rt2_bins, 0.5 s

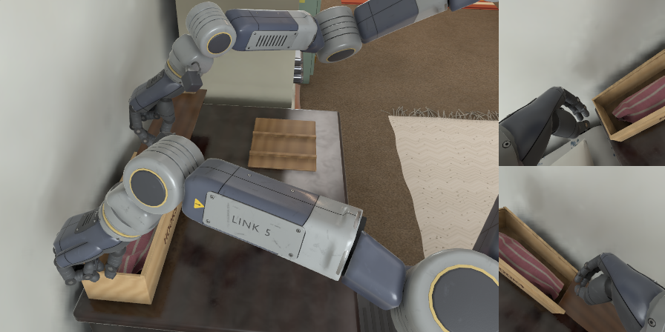R 684 -3 126, 0 0 -100, 99 14 0, 2, tips 15 40 124, 23 57 125, 6 56 125, -10 40 64, -22 39 58. L 684 295 117, 3 0 -100, -100 0 -3, 4, tips 15 -37 125, 23 -56 126, 6 -56 125, -9 -41 66, -21 -39 60. Base. Camera 443 651 626, 7 -76 -64, -100 -10 0

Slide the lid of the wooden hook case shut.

0 127 117 128 128 128 128 245 128 127 129 128 125 129 128 126 129 128 128 128 128 128 128 127 131 124 128 128 128 243 128 128 128 128 128 128 128 128 128 128 128 128 128 128 128 128 128 128
